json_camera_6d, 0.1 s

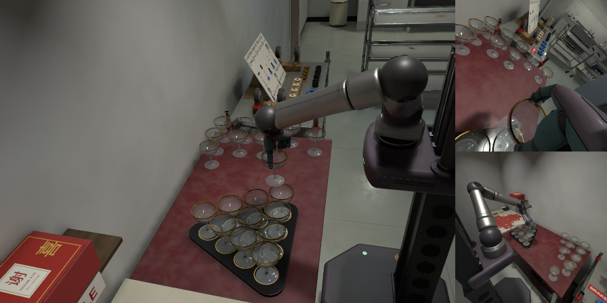R 152 17 1242, 9 82 56, 31 -56 77, 75, tips 15 2 125, 24 92 126, 6 92 125, -10 43 56, -22 42 51. Base. Camera 960, -9 -83 -56
{"arm": {"position": [0.152, 0.017, 1.242], "rotation": [-0.945, -0.104, 0.309, 0.313, -0.556, 0.770], "gripper": 0.075, "thumb": [0.015, 0.002, 0.125], "index": [0.024, 0.092, 0.126], "middle": [0.006, 0.092, 0.125], "ring": [-0.010, 0.043, 0.056], "little": [-0.022, 0.042, 0.051]}, "base": [0.000, 0.000, 0.000]}

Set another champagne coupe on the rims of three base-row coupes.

{"arm": {"position": [0.132, 0.053, 1.182], "rotation": [-0.978, -0.027, 0.208, 0.186, -0.564, 0.804], "gripper": 0.060, "thumb": [0.016, 0.022, 0.125], "index": [0.023, 0.081, 0.126], "middle": [0.006, 0.081, 0.124], "ring": [-0.010, 0.042, 0.056], "little": [-0.021, 0.041, 0.051]}, "base": [0.000, 0.000, 0.000]}
